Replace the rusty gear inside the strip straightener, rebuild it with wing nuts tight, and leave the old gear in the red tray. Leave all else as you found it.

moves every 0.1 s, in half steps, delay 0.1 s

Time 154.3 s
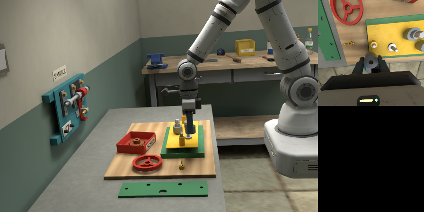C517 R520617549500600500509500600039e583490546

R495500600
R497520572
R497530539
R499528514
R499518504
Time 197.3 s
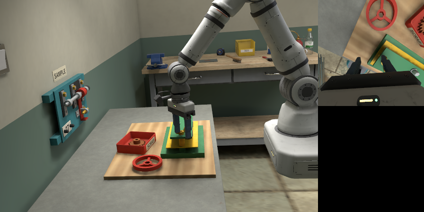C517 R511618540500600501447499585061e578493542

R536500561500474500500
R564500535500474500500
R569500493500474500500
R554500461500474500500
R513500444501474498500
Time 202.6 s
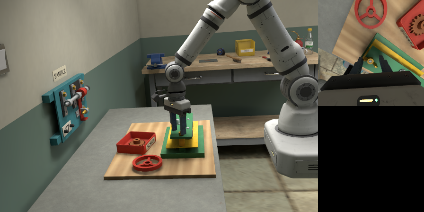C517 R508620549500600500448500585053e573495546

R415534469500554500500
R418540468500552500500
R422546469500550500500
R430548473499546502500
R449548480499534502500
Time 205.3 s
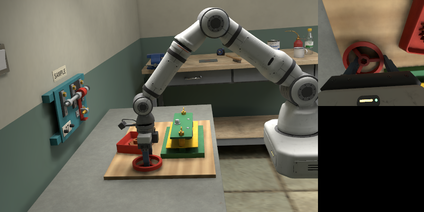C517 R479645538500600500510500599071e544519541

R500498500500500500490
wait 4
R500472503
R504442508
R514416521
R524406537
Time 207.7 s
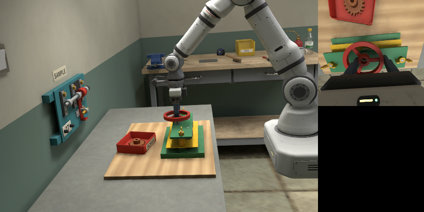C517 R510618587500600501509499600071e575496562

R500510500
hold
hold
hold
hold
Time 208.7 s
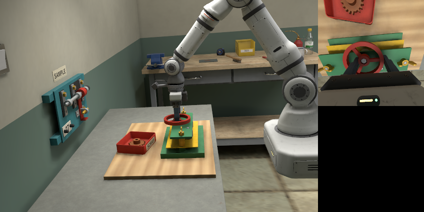C517 R510621587500600501509499600071e573497563

hold
R500502500
hold
hold
hold
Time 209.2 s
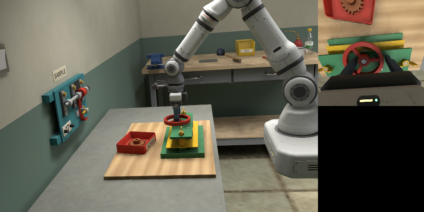C517 R510622587500600501509499600085e572497563

R501474498
R503446500498500499525
R511422499
R524414499500500500500
R538414497
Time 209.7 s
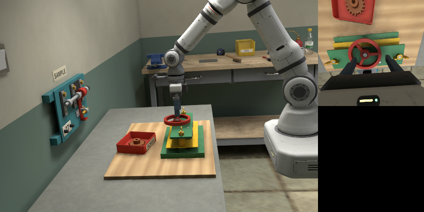C517 R512610587500600500509500600091e578494561

R549422496
R547442496
R538462497
R522482497
hold
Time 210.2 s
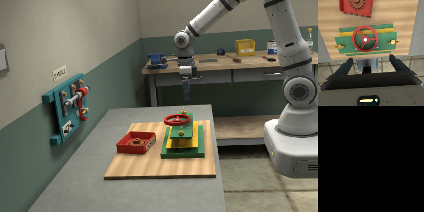C517 R522595586500600501509499600110e595487556

hold
hold
hold
hold
hold
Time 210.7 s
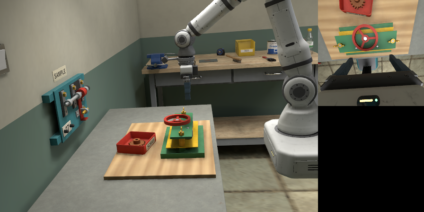C517 R523594586500600501509499600110e596487555

hold
hold
hold
hold
hold
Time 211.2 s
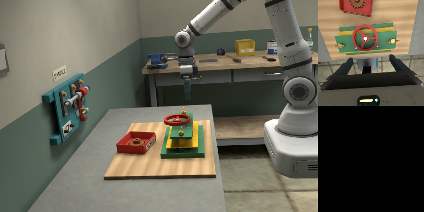C517 R523594586500600501509499600110e596487555

done
